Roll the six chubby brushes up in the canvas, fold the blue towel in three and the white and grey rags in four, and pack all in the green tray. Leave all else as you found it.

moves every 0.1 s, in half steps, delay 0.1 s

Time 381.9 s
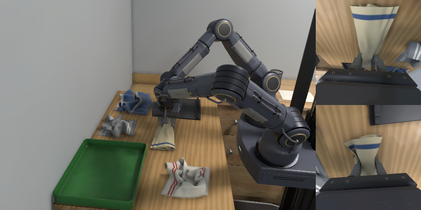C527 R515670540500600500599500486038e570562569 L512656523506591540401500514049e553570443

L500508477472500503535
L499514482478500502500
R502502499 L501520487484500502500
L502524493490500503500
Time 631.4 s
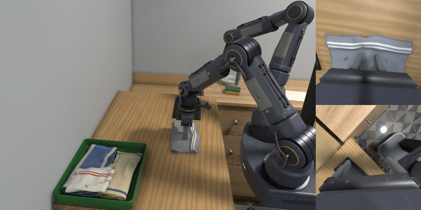C527 R593635601500600500573500432110e645541554 L534670522500600500489500401038e568560473

hold
L501502498500500500497
hold
L503502497500498500497
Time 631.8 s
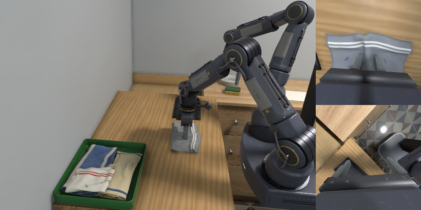C527 R593635601500600500573500432110e646541554 L534670522500600500489500401033e568560473

hold
L501502498500500500497
hold
L501502498500500500497
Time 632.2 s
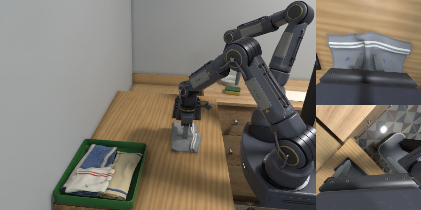C527 R593635601500600500573500432110e645541554 L534670522500600500489500401027e568560473

hold
L503502497500500500497
hold
L501502498500500500497
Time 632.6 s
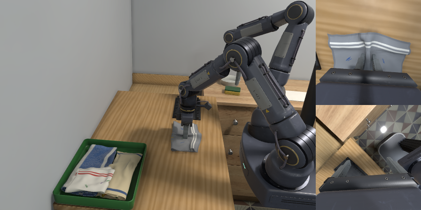C527 R593635601500600500573500432110e645541554 L534670522500600500489500401022e568560473

hold
L501502498500500500497
hold
L503502497500500500497
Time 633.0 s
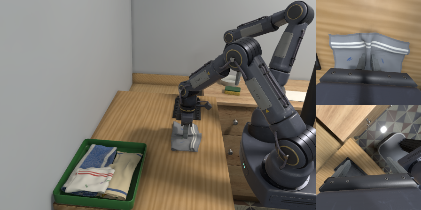C527 R593635601500600500573500432110e646541554 L534670522500600500489500401016e568560473

hold
L501502498500500500497
hold
L501502498499500498497
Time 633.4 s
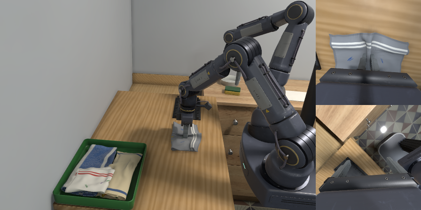C527 R593635601500600500573500432110e646541554 L534670522500600500489500401012e568560473

hold
hold
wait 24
L501502498501500502497
hold
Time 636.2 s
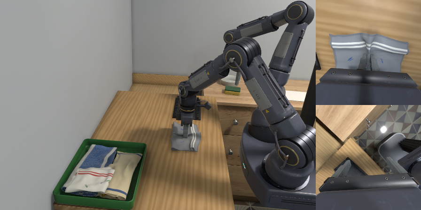C527 R593635601500600500573500432110e645541554 L534670522500600500490500401011e568560473

hold
hold
hold
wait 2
L501502498500502500495
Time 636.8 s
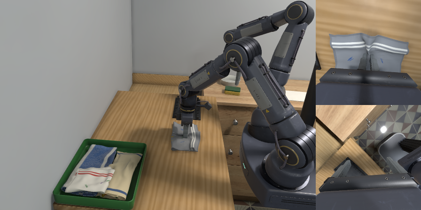C527 R593635601500600500573500432110e645541554 L534670522500600500490500401010e568560473

hold
hold
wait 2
L503498497
L503494497
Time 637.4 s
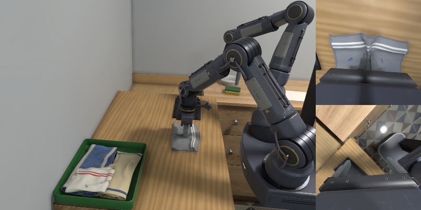C527 R593635601500600500573500432110e645541554 L534670522500600500489500401009e568560473

L501488498
L501480498
L501472498
L502470499
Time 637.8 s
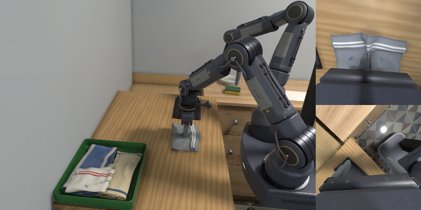C527 R593635601500600500573500432110e646541554 L534668522500600500489500401009e569559472

L502468499
L502470499
L501472498
L501476498
